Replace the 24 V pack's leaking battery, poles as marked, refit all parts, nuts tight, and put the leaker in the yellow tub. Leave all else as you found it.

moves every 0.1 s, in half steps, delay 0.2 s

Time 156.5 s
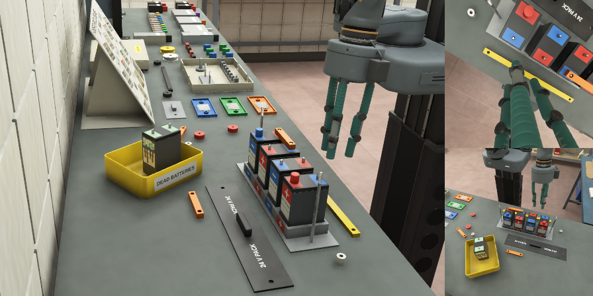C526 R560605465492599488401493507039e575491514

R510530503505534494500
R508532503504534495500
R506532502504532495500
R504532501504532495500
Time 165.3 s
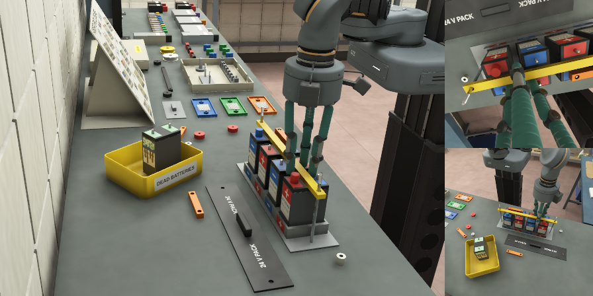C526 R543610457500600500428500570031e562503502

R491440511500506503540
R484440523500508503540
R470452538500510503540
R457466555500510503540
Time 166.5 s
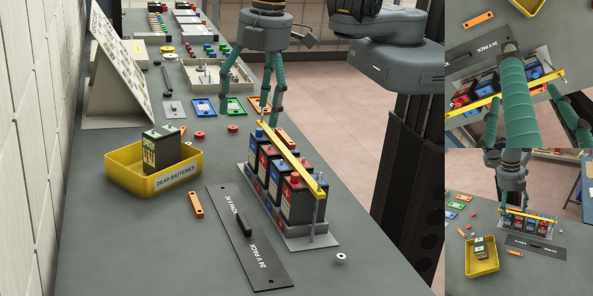C526 R516597490493600499442497581110e552492530

R436528585501510506500
R437528583500510503500
R437528583500510503500
R433528585501510506500
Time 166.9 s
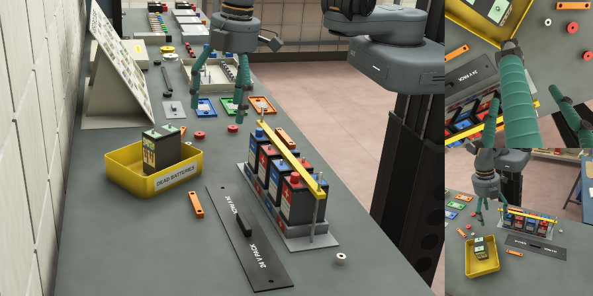C526 R502604508490600500448495585109e543494539

R435528586501510506500
R436530585501508506500
R436532582501508506500
R438534579501510506500
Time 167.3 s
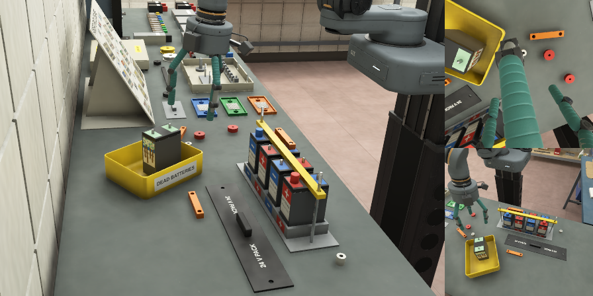C526 R487610527488599501455494589110e533498548

R448542569501510506500
R462546552502510504500
R477548530502508504500
R489544511499506504500
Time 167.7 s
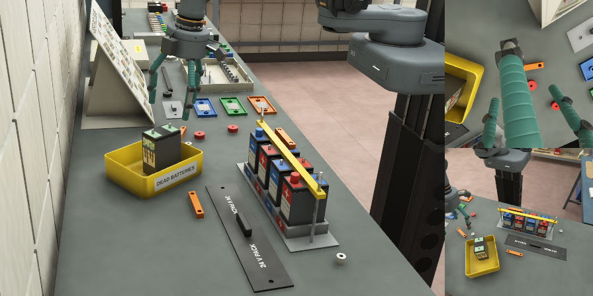C526 R475619543485599502461492592110e524505555

R496524502500504503500
R499506502
hold
hold
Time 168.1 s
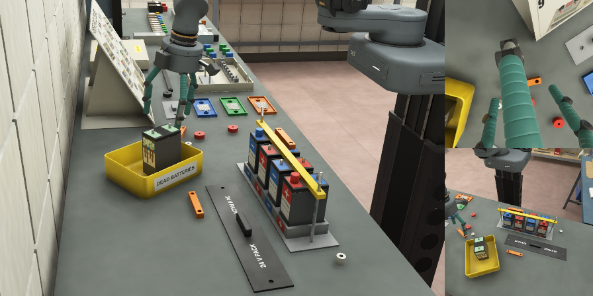C526 R472626546483599503465491593110e521508555

R501512498
R501526498
R500532500
R500530500
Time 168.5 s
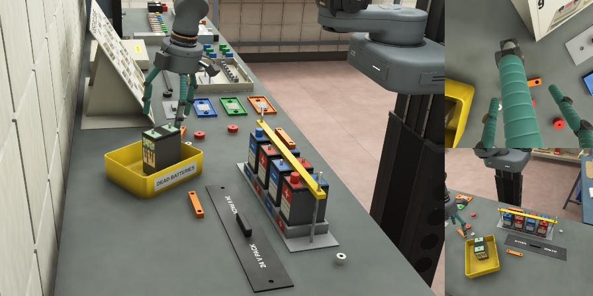C526 R472628546483599503465491593109e520510555

R500526500
R500520500
R500510500
hold
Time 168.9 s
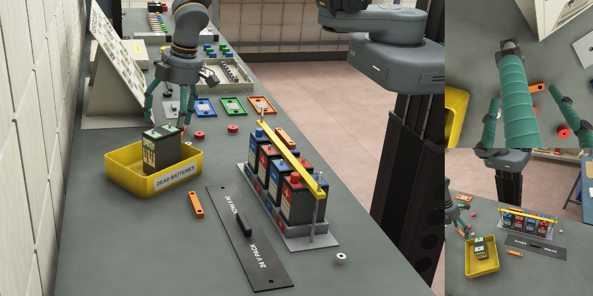C526 R472634546483599503465491593110e517514554

hold
R500500500500500500478
hold
hold
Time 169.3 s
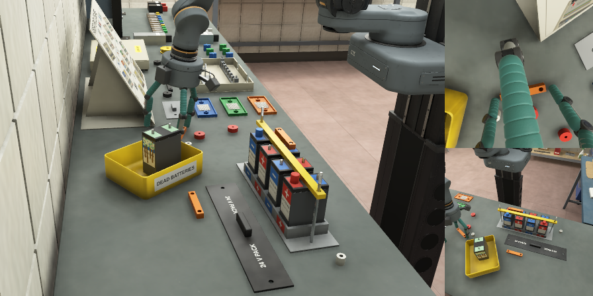C526 R472635546483599503465491593108e517514554

hold
hold
hold
hold
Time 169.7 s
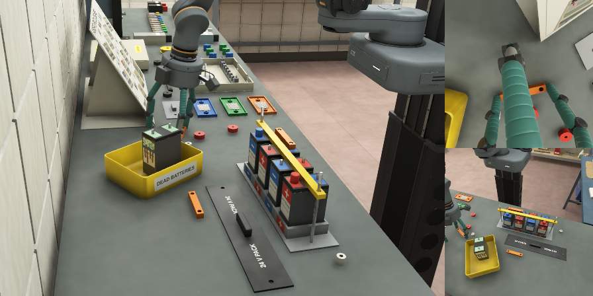C526 R472635546483599503465491593097e517514554

hold
hold
hold
R501478498500498500500
R504452495500496500500
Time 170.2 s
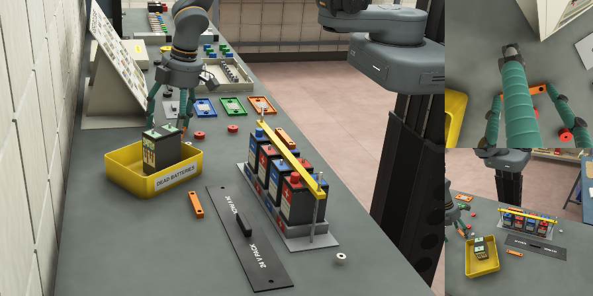C526 R472635546483599503465491593097e517514554

R512430484500494500500
R522422472500492500500
R534424453500490500500
R545434439501490498500
